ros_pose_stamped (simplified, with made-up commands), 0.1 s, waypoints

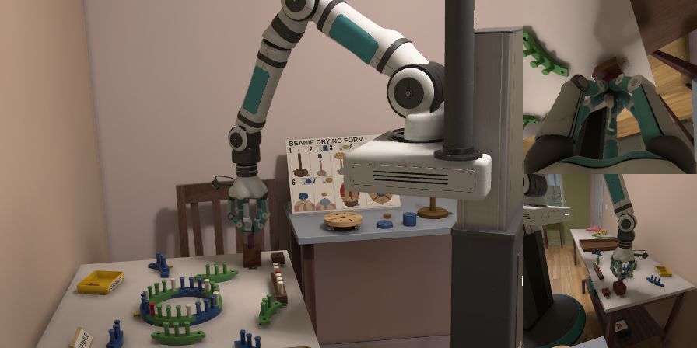R 555 -83 794, 0 -1 -100, -78 -63 0, 20, tips 0 -18 145, 16 -9 145, 13 13 145, -8 16 146, -17 -5 145. Base. Camera -321 1466 1339, 46 -86 -22, -88 -46 -5
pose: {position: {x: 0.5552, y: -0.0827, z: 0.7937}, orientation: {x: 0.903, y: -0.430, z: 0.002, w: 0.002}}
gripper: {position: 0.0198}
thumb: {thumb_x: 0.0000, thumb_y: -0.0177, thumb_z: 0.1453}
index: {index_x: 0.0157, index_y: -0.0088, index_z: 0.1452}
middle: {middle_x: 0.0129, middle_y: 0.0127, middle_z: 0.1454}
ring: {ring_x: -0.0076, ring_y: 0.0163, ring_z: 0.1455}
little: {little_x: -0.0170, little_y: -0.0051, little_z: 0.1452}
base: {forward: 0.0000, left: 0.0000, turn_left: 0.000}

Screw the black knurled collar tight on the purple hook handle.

pose: {position: {x: 0.5552, y: -0.0830, z: 0.7945}, orientation: {x: 0.902, y: -0.431, z: 0.000, w: 0.002}}
gripper: {position: 0.0052}
thumb: {thumb_x: 0.0000, thumb_y: -0.0056, thumb_z: 0.1393}
index: {index_x: 0.0018, index_y: 0.0003, index_z: 0.1362}
middle: {middle_x: 0.0000, middle_y: 0.0007, middle_z: 0.1354}
ring: {ring_x: -0.0016, ring_y: -0.0007, ring_z: 0.1355}
little: {little_x: -0.0009, little_y: -0.0041, little_z: 0.1372}
base: {forward: -0.0005, left: 0.0002, turn_left: 0.000}
